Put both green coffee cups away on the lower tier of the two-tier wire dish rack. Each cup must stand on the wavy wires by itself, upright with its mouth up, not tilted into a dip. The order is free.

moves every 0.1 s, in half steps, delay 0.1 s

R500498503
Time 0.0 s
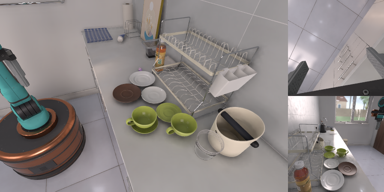C542 R423559309500600500537500593110

R514504511499498496500
R537514523499492490500
R561528536500486480500
R577544544500480472500
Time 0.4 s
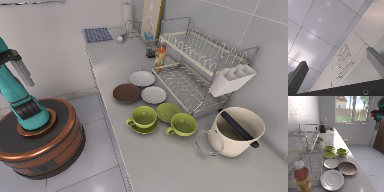C542 R427560311503600500535499594110

R583556547500476466500
R583562547499474462487
R577564544498474460500
R570564540499472459483
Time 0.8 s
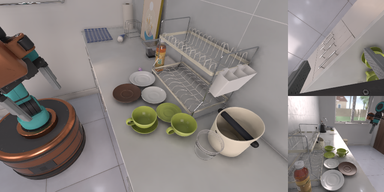C542 R441570319522598502521494598097

R566564539499472459500
R563564536499472459489
R561564536499474459500
R558566536499474459487
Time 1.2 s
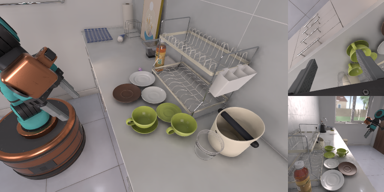C542 R452582325543590507502492600074

R558568536500472460500
R558570536500472460490
R561574536499472459500
R562578537499474459500
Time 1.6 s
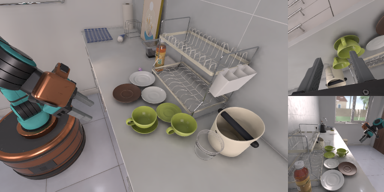C542 R463594331560578515484493598051

R563580536499474462500
R562580534499478467500
R555570530499484476500
R546556524500490486500
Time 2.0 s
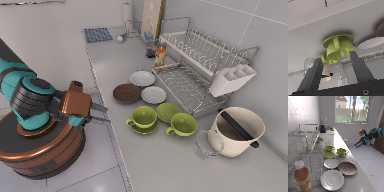C542 R474608337572564525469499595051

R532536519
R517516509500498497500
hold
hold
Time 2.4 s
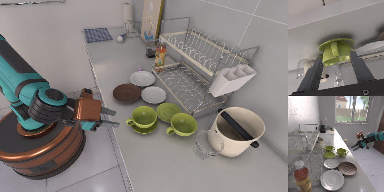C542 R479614340574561527466500594051

hold
hold
hold
R499496504
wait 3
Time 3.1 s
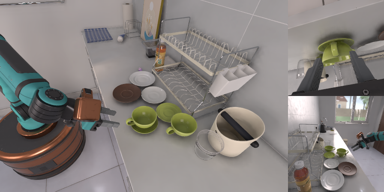C542 R479614340574561527466500594051

R501500501
R516510504
R532524510
R545536515
R551538517500500500488
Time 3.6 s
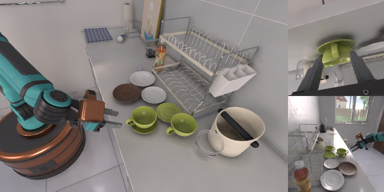C542 R482617341574561527466500594051

R545534517
R539530514500500500496
R530522513
R521516510
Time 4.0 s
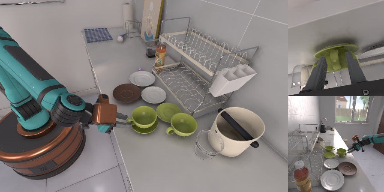C542 R490623343574561527466500594035

R513508507
R504502504
hold
R499498501500500497465
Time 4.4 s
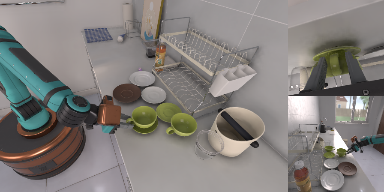C542 R493625344574561527466500594035

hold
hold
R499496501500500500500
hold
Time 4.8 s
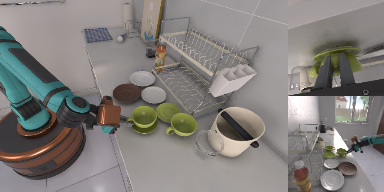C542 R493625344575560527466500594013

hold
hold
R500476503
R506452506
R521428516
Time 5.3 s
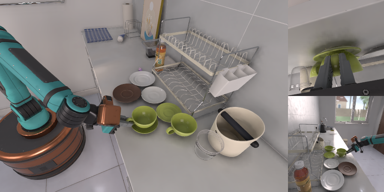C542 R493624344575561527466500594013

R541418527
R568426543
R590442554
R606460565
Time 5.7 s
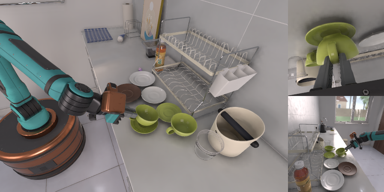C542 R499612348574561527466500594014

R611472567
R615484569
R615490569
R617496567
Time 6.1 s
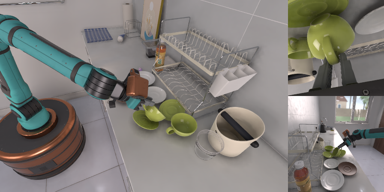C542 R517607359574561527466500594016

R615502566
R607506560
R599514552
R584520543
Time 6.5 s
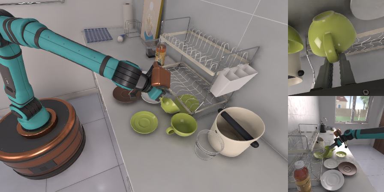C542 R537606370575561527466500594013

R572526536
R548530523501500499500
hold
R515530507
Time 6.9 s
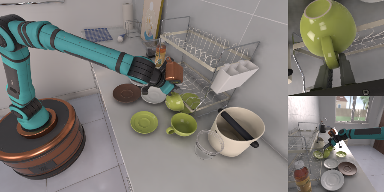C542 R547605375575561526466501594014

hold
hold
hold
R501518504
